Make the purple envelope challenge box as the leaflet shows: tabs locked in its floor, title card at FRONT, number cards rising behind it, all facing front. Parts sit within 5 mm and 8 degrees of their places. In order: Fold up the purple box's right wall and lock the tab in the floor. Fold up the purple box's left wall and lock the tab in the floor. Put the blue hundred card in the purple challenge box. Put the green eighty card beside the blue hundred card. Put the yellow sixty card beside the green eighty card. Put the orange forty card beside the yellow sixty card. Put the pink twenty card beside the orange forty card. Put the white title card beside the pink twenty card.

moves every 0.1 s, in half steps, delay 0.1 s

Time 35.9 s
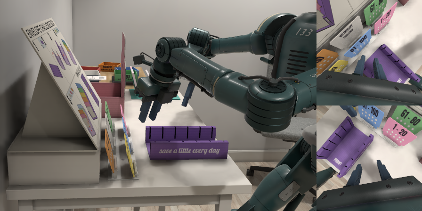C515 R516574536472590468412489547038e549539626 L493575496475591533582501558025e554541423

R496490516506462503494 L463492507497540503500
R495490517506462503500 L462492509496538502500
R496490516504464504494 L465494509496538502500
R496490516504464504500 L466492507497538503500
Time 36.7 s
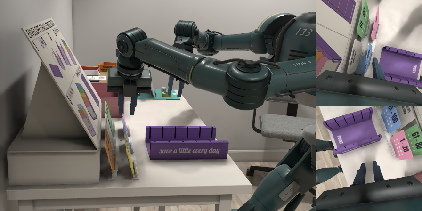C515 R515570543486592464401484498018e552536630 L480572499490592537599505514017e546536437

R499496507503484503500
hold
hold
hold
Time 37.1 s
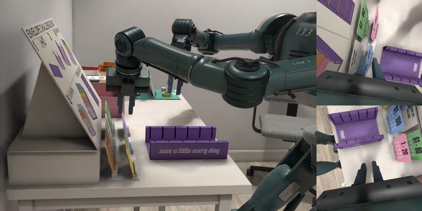C515 R515569544488592464402483488018e553536630 L479572499490593537599505513018e546535438

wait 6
R503500500
hold
R501502501 L501498501
hold
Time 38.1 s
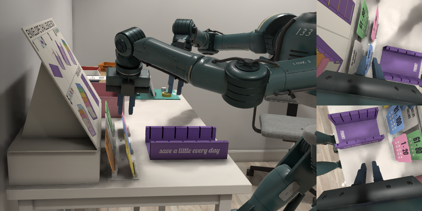C515 R515569544488592464402483488018e553536630 L480572499490593537599505513018e546536438

L500500500
L499504499
L498522493
L500538489500498500500
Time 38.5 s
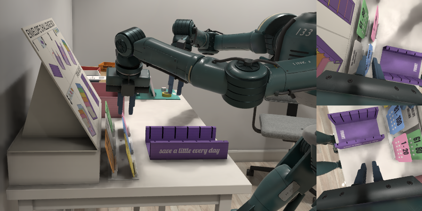C515 R515569544488592464402483488018e553536630 L479573499490593537599505513018e546536438

L504546490
L508542497
L517532502
L521522503
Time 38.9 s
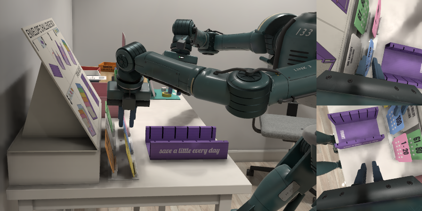C515 R515569544488592464402483488018e553536630 L481582497490593537599505514018e547540436

L516512501
L506504500
hold
L501498501499500499483
